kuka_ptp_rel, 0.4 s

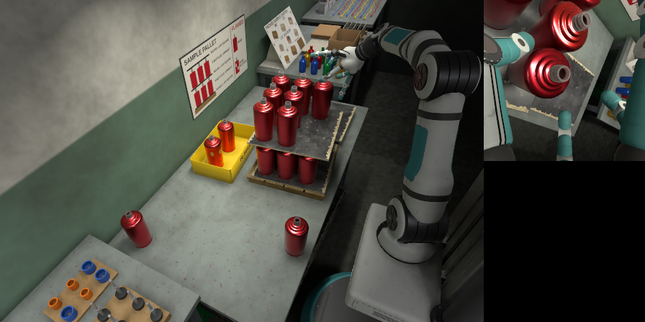R joints 67 16 90 45 53 17, 440 -537 458, 68 -18 -71, -25 -97 0, 96, tips 0 -60 146, 99 -32 140, 32 44 147, -30 42 147, -102 -33 139. Torso joints 590. Base. Camera 209 583 1040, 38 -62 -69, -89 -46 -8

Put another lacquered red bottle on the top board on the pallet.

PTP_REL {A1 -4.69, A2 -9.35, A3 8.00, A4 -2.71, A5 0.96, A6 2.99}
GRIP(132.3)
SET_thumb({thumb_x 0.0, thumb_y -13.8, thumb_z 0.0})
SET_index({index_x 6.3, index_y -1.9, index_z -5.3})
SET_middle({middle_x 8.2, middle_y 11.6, middle_z 0.3})
SET_ring({ring_x -8.5, ring_y 11.5, ring_z 0.3})
SET_little({little_x -4.7, little_y -1.7, little_z -4.5})
